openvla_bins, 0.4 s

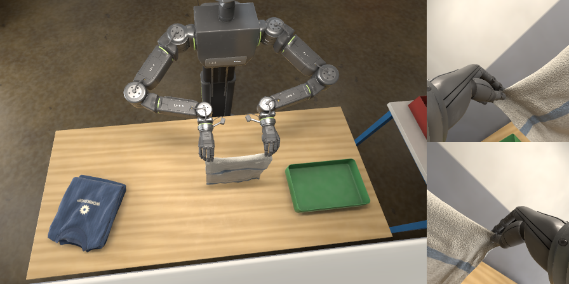R -11 70 1026, 4 90 44, 8 43 -90, 0, tips 13 32 104, 18 44 106, 3 43 107, -11 38 102, -24 40 92. L 227 48 1039, 5 90 44, -8 -43 90, 0, tips 13 -33 106, 19 -45 106, 5 -46 107, -10 -38 103, -23 -40 92. Base. Camera 1320, 1 -44 -90

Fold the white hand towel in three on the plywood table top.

128 128 128 128 128 128 0 128 128 128 128 128 128 128 128 128 128 128 128 128 128 128 128 128 128 128 128 128 0 128 128 128 128 128 128 128 128 128 128 128 128 128 128 128 128 128 128
